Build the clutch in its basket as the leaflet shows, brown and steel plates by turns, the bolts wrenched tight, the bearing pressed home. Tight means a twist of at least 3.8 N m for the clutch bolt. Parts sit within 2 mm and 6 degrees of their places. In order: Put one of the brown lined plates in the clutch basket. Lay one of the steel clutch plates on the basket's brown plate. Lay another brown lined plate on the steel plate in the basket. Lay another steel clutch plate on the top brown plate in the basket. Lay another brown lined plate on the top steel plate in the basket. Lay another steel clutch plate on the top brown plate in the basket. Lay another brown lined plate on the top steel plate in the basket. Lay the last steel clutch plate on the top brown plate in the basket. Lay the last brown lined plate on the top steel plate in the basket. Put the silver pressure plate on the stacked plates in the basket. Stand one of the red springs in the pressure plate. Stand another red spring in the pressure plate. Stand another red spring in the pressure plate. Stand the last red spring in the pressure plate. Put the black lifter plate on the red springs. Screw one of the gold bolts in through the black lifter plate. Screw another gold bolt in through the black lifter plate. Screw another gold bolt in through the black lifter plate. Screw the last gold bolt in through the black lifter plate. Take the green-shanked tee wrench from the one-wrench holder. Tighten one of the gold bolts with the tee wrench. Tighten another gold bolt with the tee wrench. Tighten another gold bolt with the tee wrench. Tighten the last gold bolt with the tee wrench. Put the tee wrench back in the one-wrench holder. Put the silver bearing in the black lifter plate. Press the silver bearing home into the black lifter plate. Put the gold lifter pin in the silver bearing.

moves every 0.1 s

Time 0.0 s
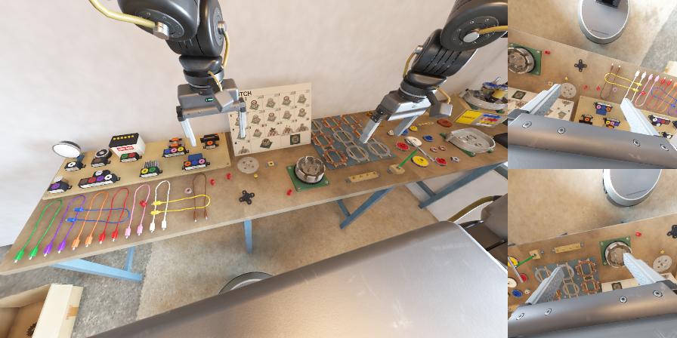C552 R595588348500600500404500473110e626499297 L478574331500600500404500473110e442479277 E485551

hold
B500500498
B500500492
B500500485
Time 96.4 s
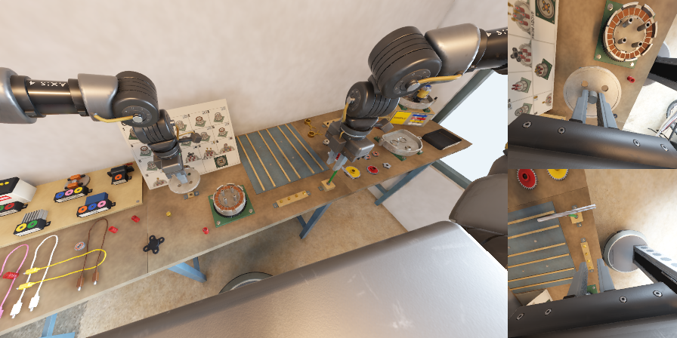C552 R561605334501600500537500407018e618518321 L443619333500600500536500407017e394529300 E485551

L543460497e536462503
L545464496e537467502
L545470495
L546483496
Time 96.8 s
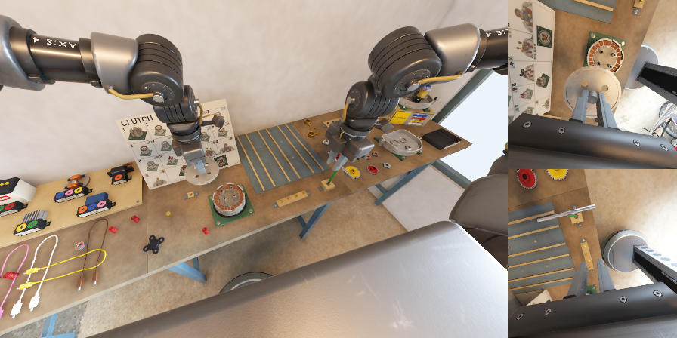C552 R561605334500600500537500407018e618518321 L462605332500600500536500407017e409516302 E485551

L544499497
L535518498
L524531499
L514538499
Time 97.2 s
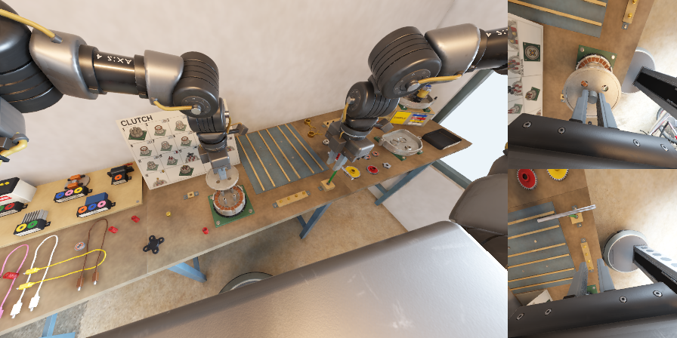C552 R561605334500600500537500407018e617518321 L475614331500600500536500407017e422521307 E485551

L507539499
L503538499
L502535500
L501530500
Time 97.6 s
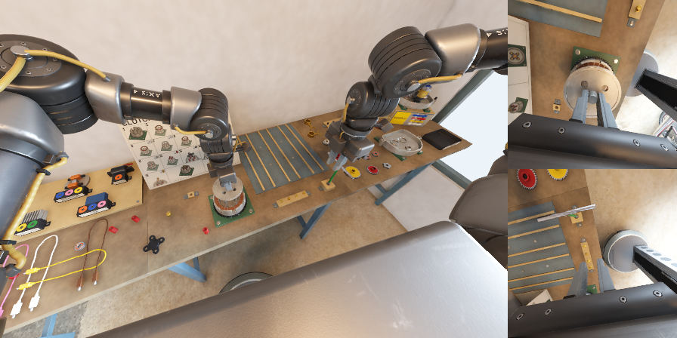C552 R561605334500600500537500407018e618518321 L477630331500600500536500407017e425532311 E485551

L500523499
L499512500
hold
hold
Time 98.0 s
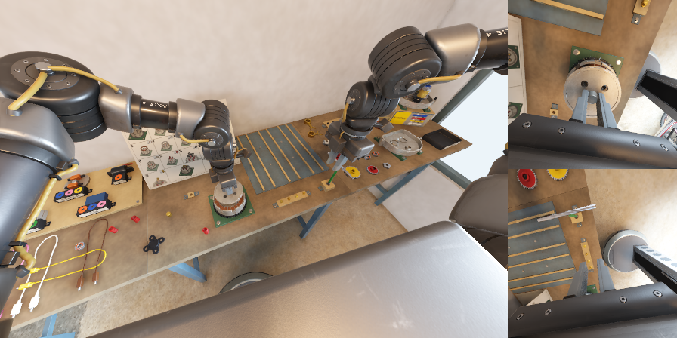C552 R561605334500600500537500407018e618518321 L477635331500600500536500407017e426537312 E485551

L500499499
hold
hold
L498501499500498500500
L497503498
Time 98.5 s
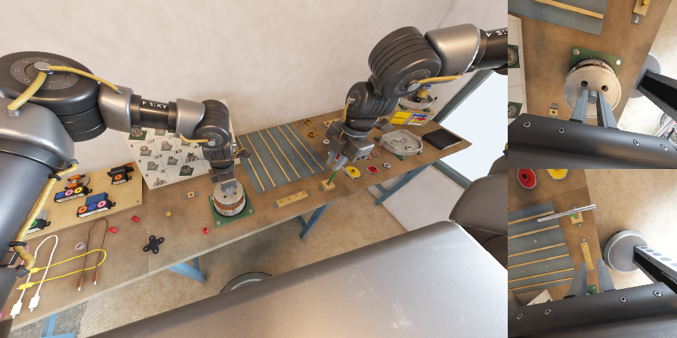C552 R561605334500600500537500407018e618518321 L477635331500600500537500407017e425538312 E485551

L497504498500498500500
L499504499500499500500
L500504500
L500505500
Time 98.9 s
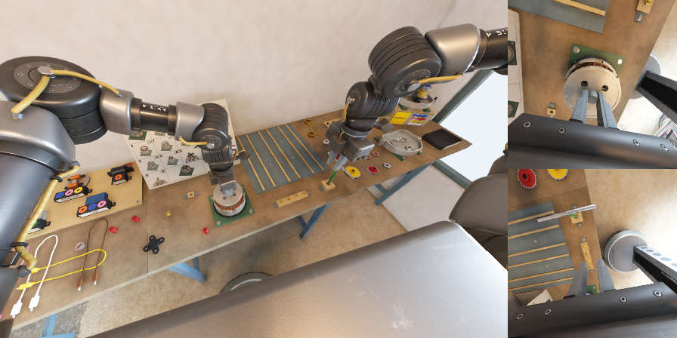C552 R561605334500600500537500407018e618518321 L476637330500600500538500408017e425539312 E485551

L500505500
L500504500
L500502500
hold
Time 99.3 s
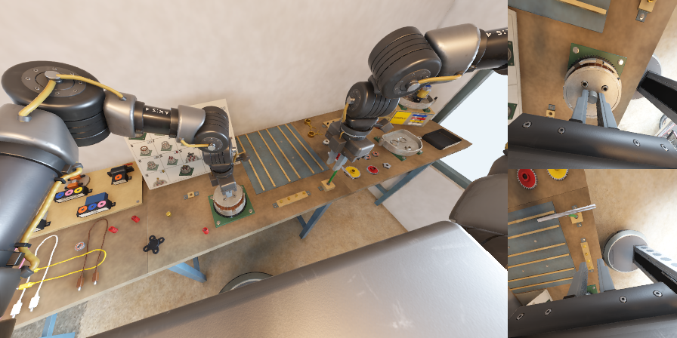C552 R561605334500600500537500407018e618518321 L476639330500600500538500408017e425540312 E485551

hold
L500505499
L500511500
L500514500
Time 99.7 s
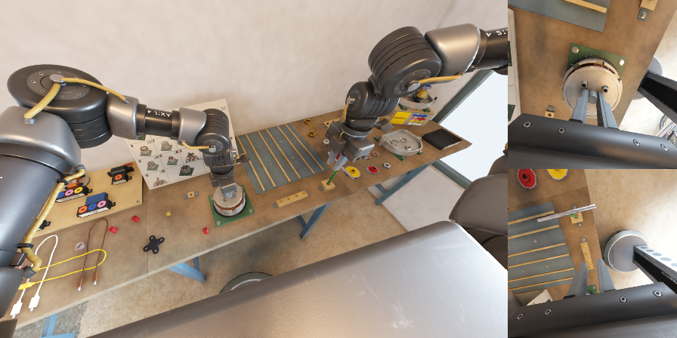C552 R561605334500600500537500407018e618518321 L476641330500600500538500408017e425542313 E485551

L500513500
L500509500
L500505500
L500502499
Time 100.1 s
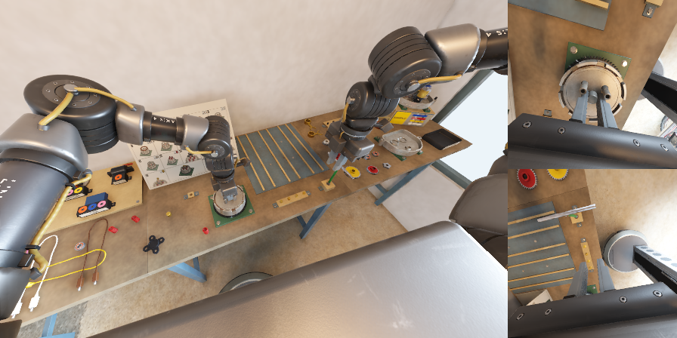C552 R561605334500600500537500407018e618518321 L476645330500600500538500408017e426545313 E485551

hold
hold
hold
L500500500500500500510
L500500500500500500507
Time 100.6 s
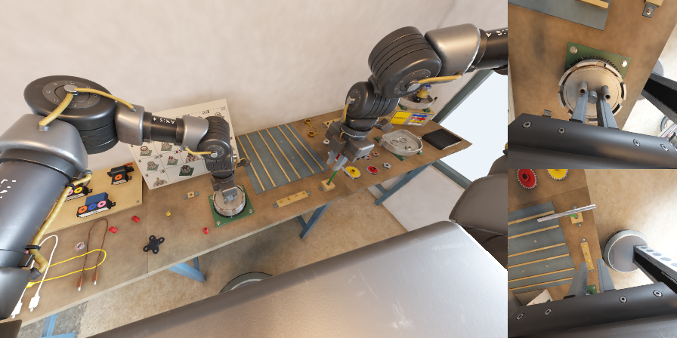C552 R561605334500600500537500407018e618518321 L476645330500600500538500408022e426546313 E485551

hold
hold
L500495500
L500486500e501487499
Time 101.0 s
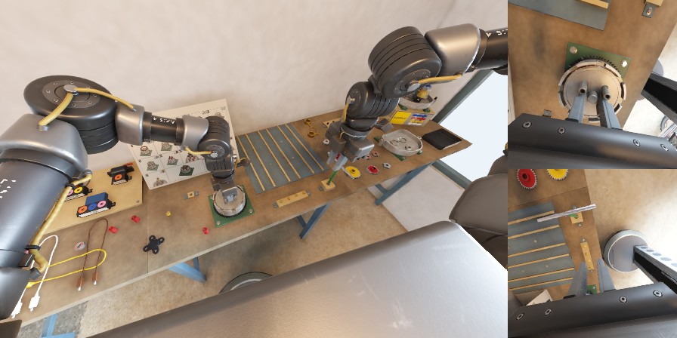C552 R561605334500600500537500407018e618518321 L476645330500600500538500408024e426545313 E485551

L498476499e498478497
L497466496e494473495
L492471489500500500512
L484486479
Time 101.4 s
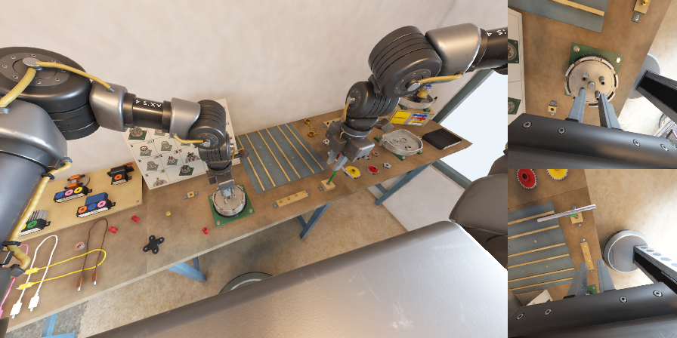C552 R561604334500600500537500407018e618518321 L475633329500600501538501408024e423535311 E485551

L477507470
L473522465
L471530462
L472531462
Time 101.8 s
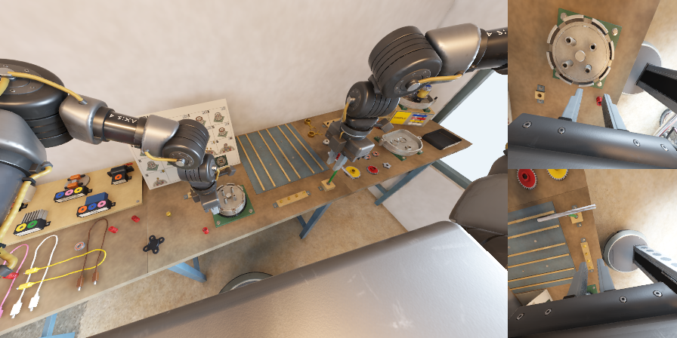C552 R561604334500600500537500407018e618518321 L464640314500600501538500408036e411540310 E485551

L476526467
L483519477
L490511487
L496504495
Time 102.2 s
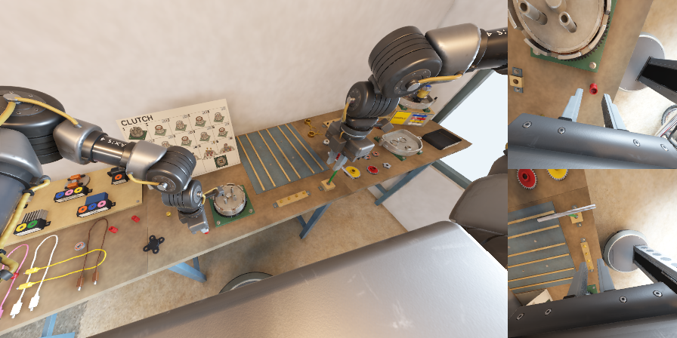C552 R562604334500600500537500407018e618518321 L456649304501600501538500408036e404547308 E485551

hold
hold
hold
L500506499
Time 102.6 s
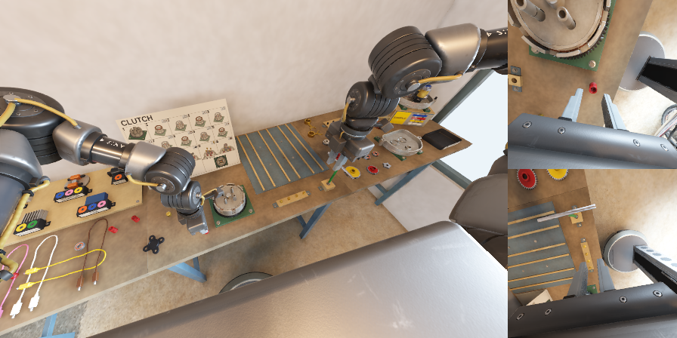C552 R561604334500600500537500407018e618518321 L456649304500600501538500408036e404548308 E485551

L500512498
L499516498
L499517499
L500516499
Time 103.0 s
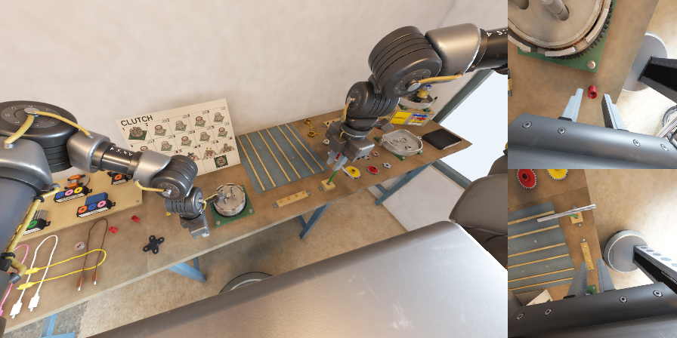C552 R561604334500600500537500407018e618518321 L456656303500600500538500408036e404553308 E485551

L500512499
L500507500e503502501
Le503497501
hold
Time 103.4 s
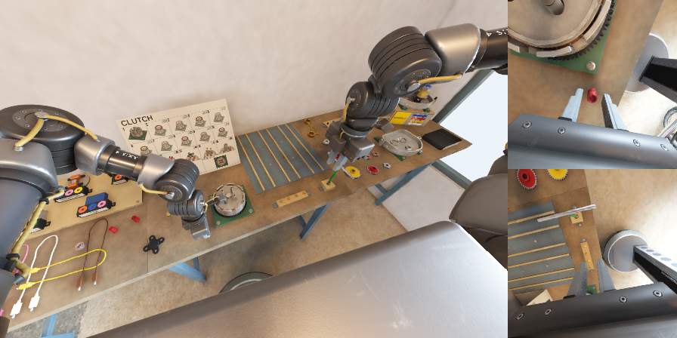C552 R561605334500600500537500407018e618518321 L456659303500600500538500408036e405555309 E485551

L500499500500500500474
hold
hold
hold
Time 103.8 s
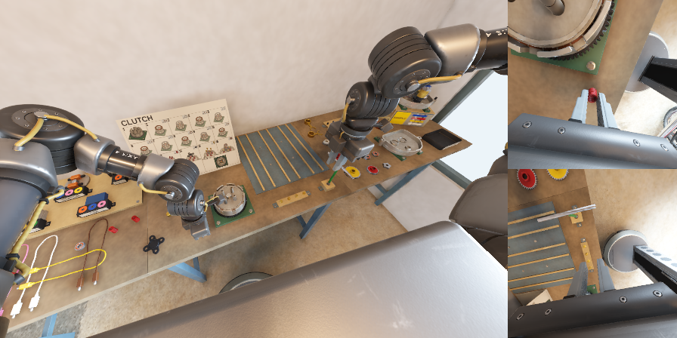C552 R561605334500600500537500407018e618518321 L456658303500600500538500408017e405555309 E485551

hold
hold
L500499500
L500491500
L500481500
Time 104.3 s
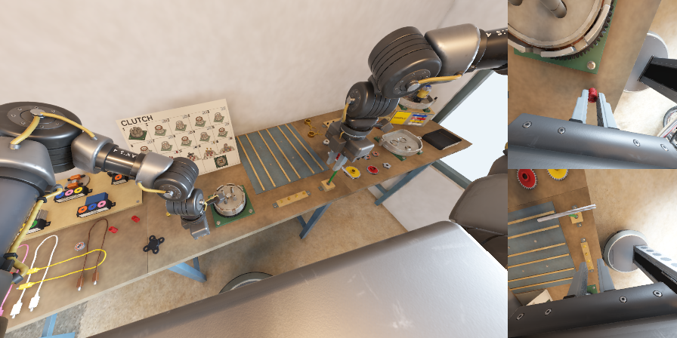C552 R561605334500600500537500407018e618518321 L456656303500600500538500408016e405554309 E485551

L500469500
L501460500
L504457504
L508458510
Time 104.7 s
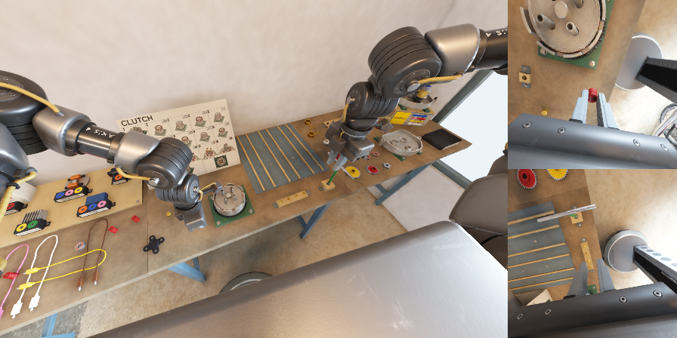C552 R561605334500600500537500407018e618518321 L457639304500600501538500408016e404541308 E485551

L516465520
L524473529
L530489535
L532502538
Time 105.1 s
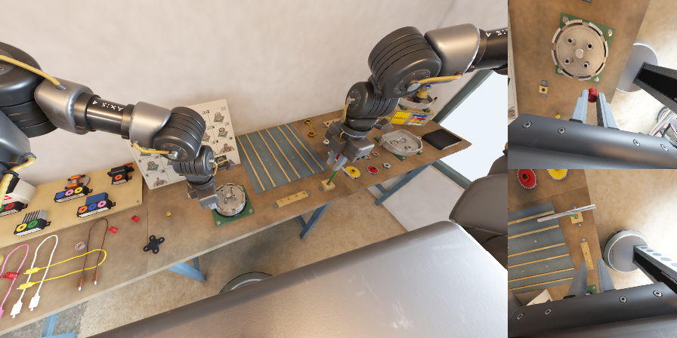C552 R561605334500600500537500407018e618518321 L468630317500600500538500408016e412532308 E485551

L525509531
L516508520
L507505509
hold
